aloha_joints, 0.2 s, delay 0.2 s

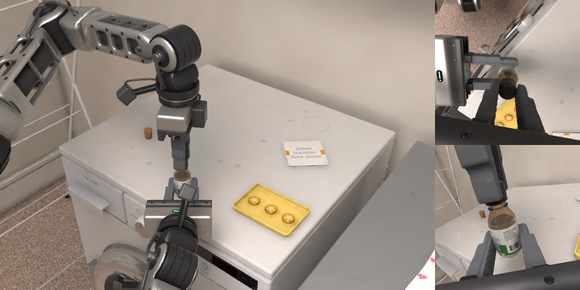R joints 32 -12 -58 86 -122 32 -33, 360 305 79, 12 99 -9, 99 -12 0, 30. L joints 131 69 -115 117 -71 96 -150, 360 301 146, 0 0 -100, 27 96 0, 22. Torso joints 341. Camera 349 -382 667, 9 80 -59, 99 -11 0
[2.291, 1.201, -2.012, 2.047, -1.245, 1.675, -2.610, 0.20, 0.563, -0.202, -1.009, 1.509, -2.121, 0.564, -0.573, 0.28, 0.341]

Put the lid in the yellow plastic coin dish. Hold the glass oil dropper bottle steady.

[2.292, 1.201, -2.012, 2.047, -1.245, 1.676, -2.610, 0.11, 0.563, -0.202, -1.009, 1.508, -2.122, 0.563, -0.573, 0.19, 0.341]
